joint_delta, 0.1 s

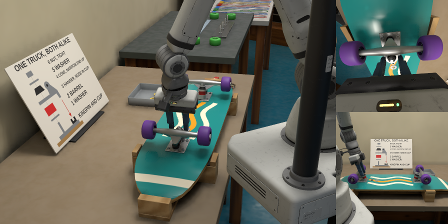R joints -58 21 135 -31 30 -55, 300 274 947, 20 -16 -97, 64 77 1, 31. Torso joints 553. Base. Camera -651 718 1489, 83 -36 -43, -41 -91 -3

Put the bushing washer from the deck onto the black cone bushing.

R531463497563518406503 B500500500
